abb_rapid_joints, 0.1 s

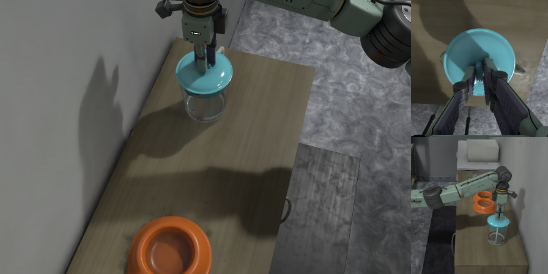R joints -15 104 -79 41 91 -109 -170, 769 386 175, -1 0 -100, 73 -69 0, 12. Torso joints 573. Camera 271 646 830, 44 -23 -87, -49 -87 -2
MoveAbsJ [-14.5,104.4,-78.6,40.7,91.2,-108.6,-169.7], vmax, fine, tool0;
g_MoveTo 12.4;
Set_torso [572.7];

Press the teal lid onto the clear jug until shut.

MoveAbsJ [-14.7,104.7,-78.5,40.2,91.1,-108.9,-169.9], vmax, fine, tool0;
g_MoveTo 0.2;
